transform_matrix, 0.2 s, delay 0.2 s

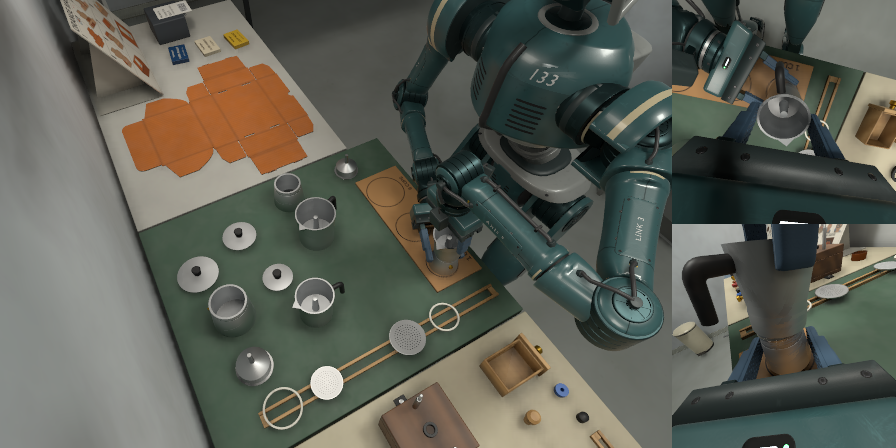R 283 117 820, 36 90 -26, 93 -37 0, 60. L 297 121 917, -17 0 -99, 1 100 0, 67. Base. Camera 750 447 1674, -28 -50 -82, -87 49 0
right matrix: 0.093 0.929 0.359 0.283 0.244 -0.371 0.896 0.117 0.965 0.004 -0.261 0.820; gripper: 0.060
left matrix: -0.986 0.011 -0.168 0.297 0.011 1.000 0.000 0.121 0.168 -0.002 -0.986 0.917; gripper: 0.067
base: 0.000 0.000 0.000

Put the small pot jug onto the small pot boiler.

right matrix: 0.093 0.929 0.359 0.283 0.245 -0.371 0.896 0.117 0.965 0.005 -0.262 0.820; gripper: 0.050
left matrix: -0.998 0.011 -0.062 0.288 0.011 1.000 0.002 0.121 0.062 0.001 -0.998 0.913; gripper: 0.058
